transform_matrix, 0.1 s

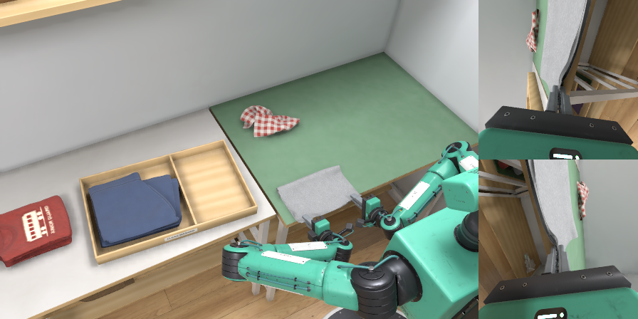R 490 -97 792, 94 0 -34, 34 -1 94, 3. L 491 121 791, 94 0 -35, -35 0 -94, 3. Base. Camera -164 767 2166, 57 -31 -76, -45 -89 3
right matrix: 0.004 0.343 0.939 0.490 1.000 -0.008 -0.001 -0.097 0.007 0.939 -0.343 0.792; gripper: 0.003
left matrix: -0.003 -0.353 0.936 0.491 -1.000 0.000 -0.003 0.121 0.001 -0.936 -0.353 0.791; gripper: 0.003
base: 0.000 0.000 0.000

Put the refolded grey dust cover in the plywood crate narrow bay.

right matrix: 0.004 0.418 0.908 0.498 1.000 -0.006 -0.002 -0.098 0.005 0.908 -0.418 0.808; gripper: 0.000
left matrix: -0.003 -0.433 0.901 0.496 -1.000 0.004 -0.001 0.122 -0.003 -0.901 -0.433 0.805; gripper: 0.000
